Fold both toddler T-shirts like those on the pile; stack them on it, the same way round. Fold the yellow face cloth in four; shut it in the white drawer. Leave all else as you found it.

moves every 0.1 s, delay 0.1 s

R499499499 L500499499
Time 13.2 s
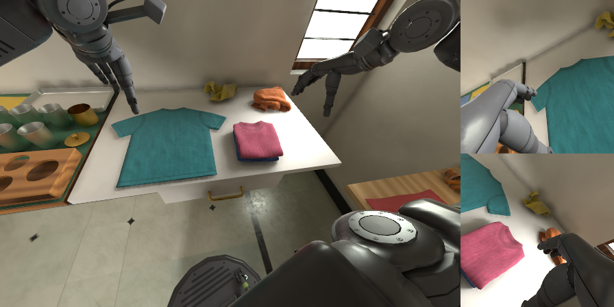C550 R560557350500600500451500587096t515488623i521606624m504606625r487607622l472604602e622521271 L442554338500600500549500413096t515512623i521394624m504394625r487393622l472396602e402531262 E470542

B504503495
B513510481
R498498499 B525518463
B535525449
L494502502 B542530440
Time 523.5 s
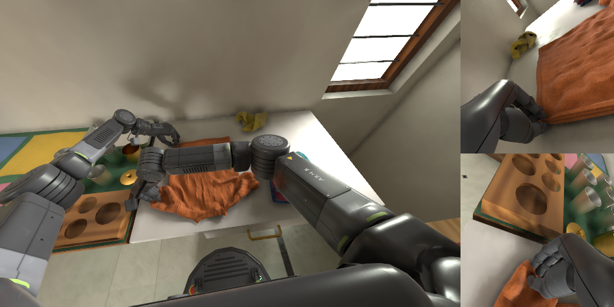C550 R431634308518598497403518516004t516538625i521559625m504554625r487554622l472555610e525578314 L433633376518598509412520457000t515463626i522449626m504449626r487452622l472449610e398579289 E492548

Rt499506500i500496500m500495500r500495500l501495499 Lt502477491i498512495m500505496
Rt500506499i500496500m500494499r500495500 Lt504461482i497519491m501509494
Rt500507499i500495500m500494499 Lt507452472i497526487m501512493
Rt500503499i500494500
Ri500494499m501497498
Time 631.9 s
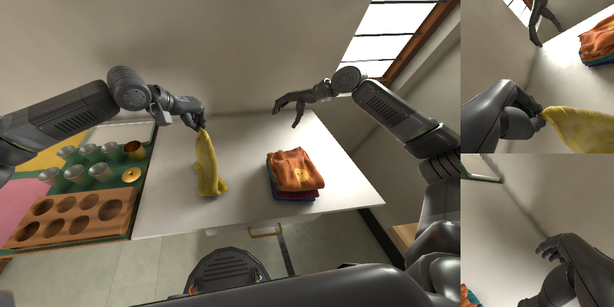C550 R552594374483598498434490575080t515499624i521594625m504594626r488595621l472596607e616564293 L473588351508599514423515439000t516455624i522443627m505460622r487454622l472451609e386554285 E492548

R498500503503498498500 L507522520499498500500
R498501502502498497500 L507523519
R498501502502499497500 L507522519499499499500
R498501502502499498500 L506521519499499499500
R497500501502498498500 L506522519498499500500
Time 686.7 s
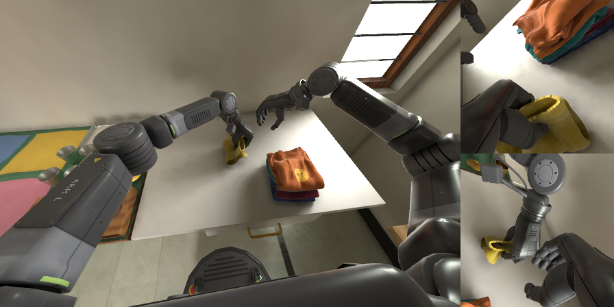C550 R533592362495600503415495553032t515524624i521570626m504570625r488571621l473573610e611564298 L508620362482598498403482487007t516466624i521443627m500445627r487451622l472451610e439563307 E492548

L491474495500499495500i497530486
L491474494500500495500t506455475i497531485m505517491
L491474494501500495500i497531485
L491476494501500496500m504518491
L492480494500500496500
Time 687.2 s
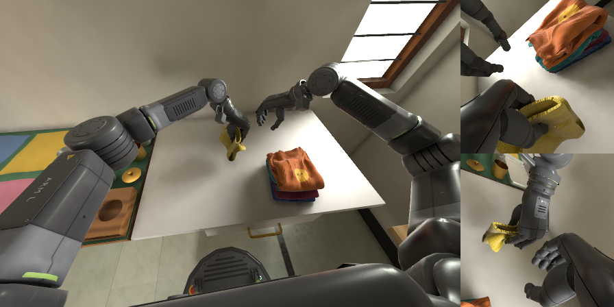C550 R533592362495600503415495553032t515524624i521570626m504570625r488571621l473573610e611564298 L504608360490600499401490486007t516466624i522443627m501445627r487452623l472451610e429560306 E492548

L494486495500500497500
L497492497
hold
hold
hold
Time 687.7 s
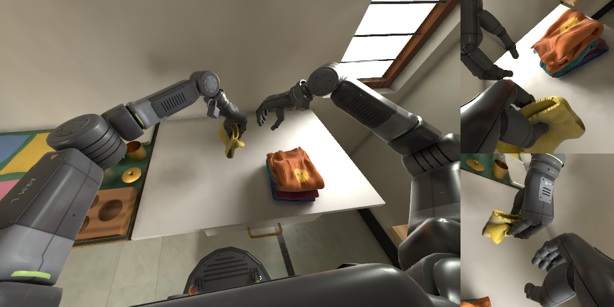C550 R533592362495600503415495553032t515524624i521570626m504570625r488571621l473573610e611564298 L503603359493600499401493486007t517466624i522443627m505445628r487452623l472451610e426559306 E492548

hold
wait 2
B496500500
B487500500
B475500500
B463500500
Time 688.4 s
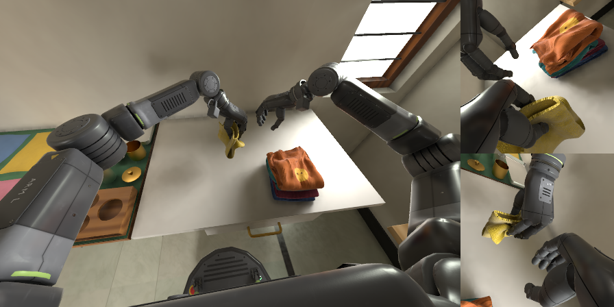C550 R533593361496600502415495553032t515524624i521570626m504570625r488571621l473573610e612564294 L503604358493600498401493486007t517466624i522443627m505445628r487452623l472451610e426559302 E492548

B453500499
B444500499
B439501499
B437501500
B436500500
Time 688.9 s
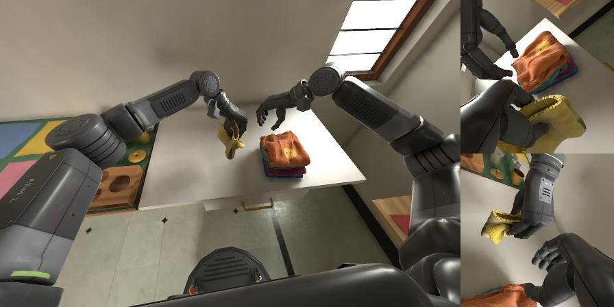C550 R533592362495600503415494553032t515524624i521570626m504570625r488571621l473573610e611564294 L503603359493600499401493486007t517466624i522443627m505445628r487452623l472451610e426559302 E492548

B438500500
B442500499
B449500499
B457500500
B467500500
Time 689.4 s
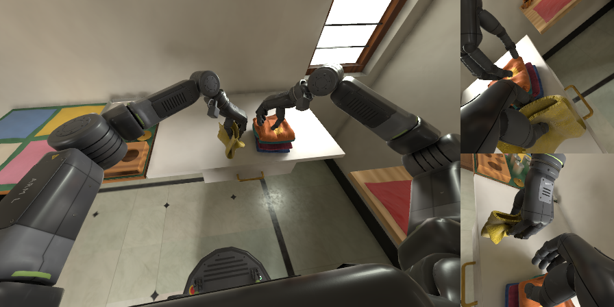C550 R533592363495600503415494553032t515524624i521570626m504570625r488571621l473573610e611565297 L503603360493600499401493486007t517466624i522443627m505445628r487452623l472451610e426559305 E492548

B478500500
B490500500
hold
hold
hold
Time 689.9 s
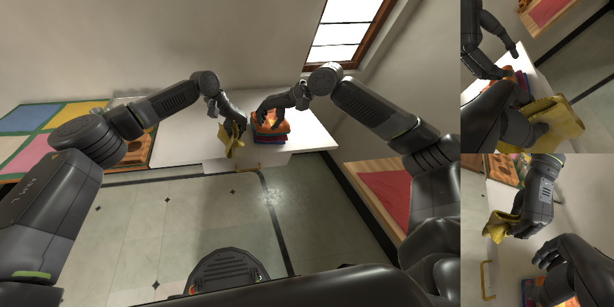C550 R533592362495600503415494553032t515524624i521570626m504570625r488571621l473573610e611565298 L503604359493600499401493486007t517466624i522443627m505445628r487452623l472451610e426559306 E492548

hold
hold
hold
hold
hold
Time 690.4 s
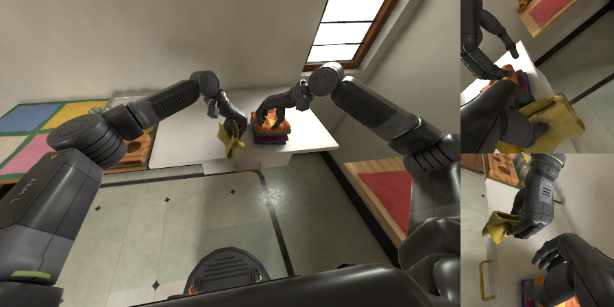C550 R533592362495600503415494553032t515524624i521570626m504570625r488571621l473573610e611564298 L503603359493600499401493486007t517466624i522443627m505445628r487452623l472451610e426559306 E492548

hold
hold
R504501492502502502500
R510504486504504505500
R516509478507507509500
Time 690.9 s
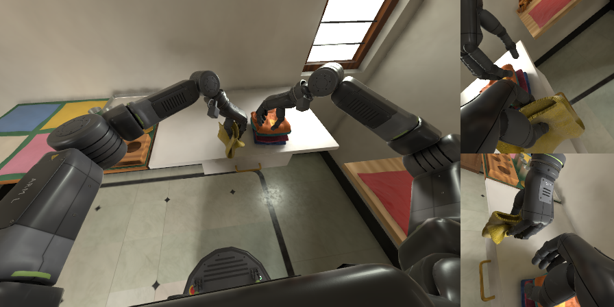C550 R534593361494600505416492554032t515524624i521570626m504570625r488571621l473573610e615565293 L503604359493600499401493486007t517466624i522443627m505445628r487452623l472451610e426559305 E492548

R518512474509509511500
R517515472510511512500
R514515474510511512500
R510516478510510512500
R507517481510510511500
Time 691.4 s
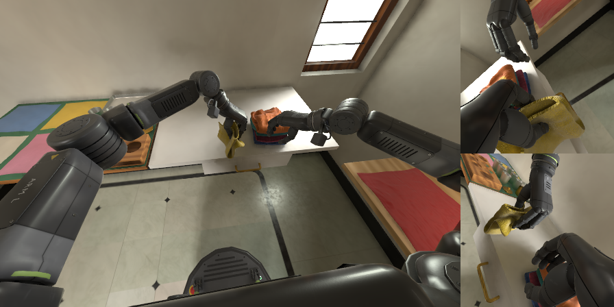C550 R542600350477595523431468564032t515524624i521570626m504570625r488571621l473573610e629562270 L503603359493600499401493486007t517466624i522443627m505445628r487452623l472451610e426559306 E492548

R503516486509509509500
R499513488508507506500
R497512491507506505500
R496512491507506504500
R495514491508507505500e500518491
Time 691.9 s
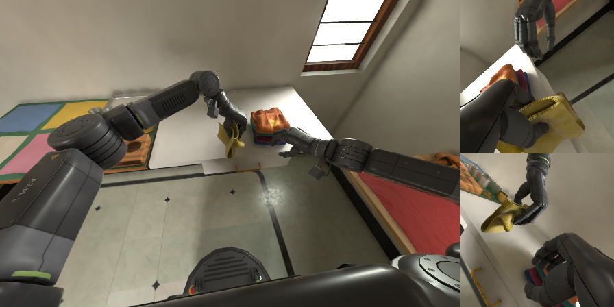C550 R542607344470587539445450567032t515524624i521570626m504570625r488571621l473573610e631562262 L503604359493600499401493486007t517466624i522443627m505445628r487452623l472451610e426559306 E492548

R493514491509507505500
R491518491510508506500
R489521490512510507500e490552481
R487525489513511508500e482567471
R486528490513512508500
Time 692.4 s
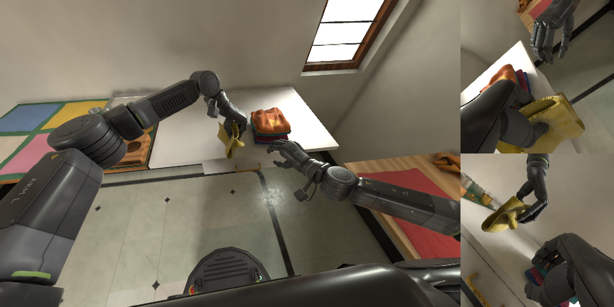C550 R538616341468575558461434564032t515524624i521570626m504570625r488571621l473573610e627583255 L503603359493600499401493486007t517466624i522443627m505445628r487452623l472451610e426559306 E492548

R485530491513512508500
R484530493514512507500e451570454
R482533495514512506500e444562458
R479536500514512504500e443550474
R475539506514511503500
